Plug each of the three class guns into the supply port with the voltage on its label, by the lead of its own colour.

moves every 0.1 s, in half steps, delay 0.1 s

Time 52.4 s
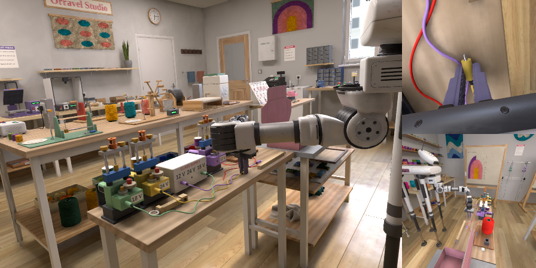C513 R544615539503600504574500433012e517550449

hold
hold
R500492500500498500500
R497484497500494500500
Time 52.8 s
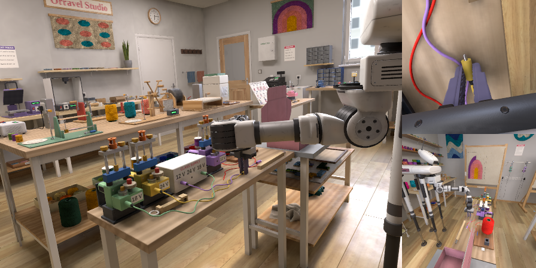C513 R544615539503600504574500433012e517549449

R483474488500480500500
R468468477500468500500
R457466469500462500500e492480461
R455470464498460499500e491478457
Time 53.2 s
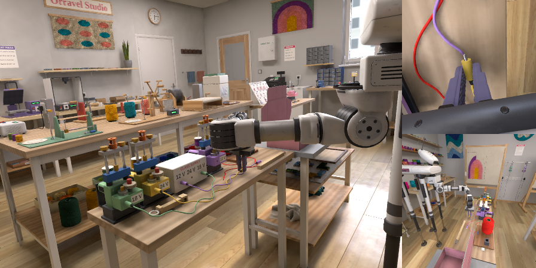C513 R540611537503600505582501443012e516548446

R451474463498458499500e493482456
R449478462500458500500e494490454
R449478462500460500500e496488454
R449482462500460500500e497488457
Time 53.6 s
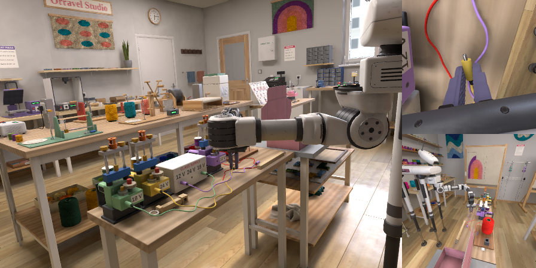C513 R530605529501600505595500470012e515544437

R449484462500460500500e499488460
R447484462500460500500e499492458
R447484462500460500500e500492460
R447488462500460500500e502488463
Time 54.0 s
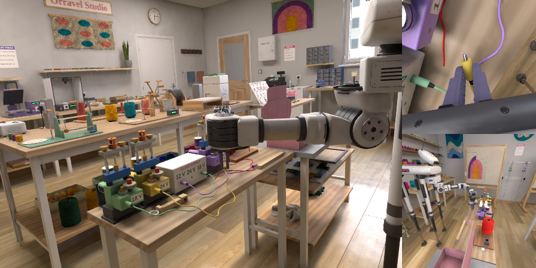C513 R520601522500600505600500498012e514542428

R447492462500460500500
R445492461500458500500
R445494461500460500500
R445500461500460500500
